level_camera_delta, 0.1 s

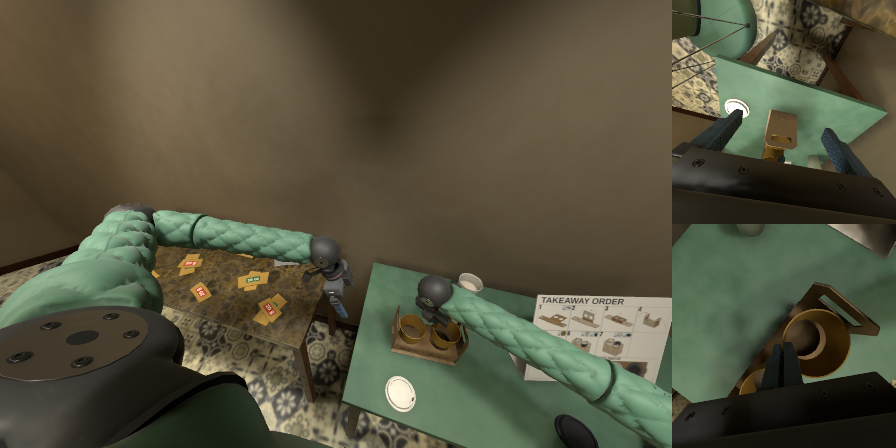R 342 748 397, 31 95 9, 60 -12 -79, 3. L 34 642 416, 33 94 -7, 21 0 98, 110. Base. Camera 876, 0 63 78, 100 0 0

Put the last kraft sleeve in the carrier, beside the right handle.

R500503500500500500497 L500500500500500500500 B500500500
